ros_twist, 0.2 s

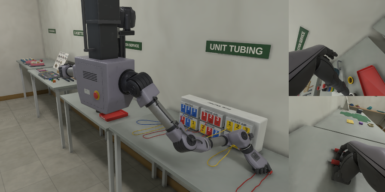R 488 -683 -3, 41 -2 -91, -24 -97 -8, 9, tips 16 30 108, 22 64 109, 5 43 74, -11 40 66, -27 38 59. L 470 483 299, 9 34 -94, -98 -12 -14, 96, tips 15 12 123, 26 -105 124, 5 -106 125, -16 -106 122, -40 -102 103. Base. Camera -666 -934 730, 69 66 -31, 70 -72 1

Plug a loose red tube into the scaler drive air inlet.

right_twist: {linear: {x: 0.000, y: -0.003, z: -0.002}, angular: {x: 0.00, y: 0.00, z: 0.00}}
right_gripper: {position: 0.004}
right_thumb: {thumb_x: 0.001, thumb_y: 0.026, thumb_z: -0.002}
right_index: {index_x: 0.002, index_y: -0.021, index_z: 0.000}
right_middle: {middle_x: 0.000, middle_y: 0.000, middle_z: 0.000}
right_ring: {ring_x: 0.000, ring_y: 0.000, ring_z: 0.000}
right_little: {little_x: 0.000, little_y: 0.000, little_z: 0.000}
left_twist: {linear: {x: 0.000, y: 0.000, z: 0.000}, angular: {x: 0.00, y: 0.00, z: 0.00}}
left_gripper: {position: 0.096}
left_thumb: {thumb_x: 0.000, thumb_y: 0.000, thumb_z: 0.000}
left_index: {index_x: 0.000, index_y: 0.000, index_z: 0.000}
left_middle: {middle_x: 0.000, middle_y: 0.000, middle_z: 0.000}
left_ring: {ring_x: 0.000, ring_y: 0.000, ring_z: 0.000}
left_little: {little_x: 0.000, little_y: 0.000, little_z: 0.000}
cmd_vel: {linear: {x: 0.000, y: 0.000}, angular: {z: 0.00}}
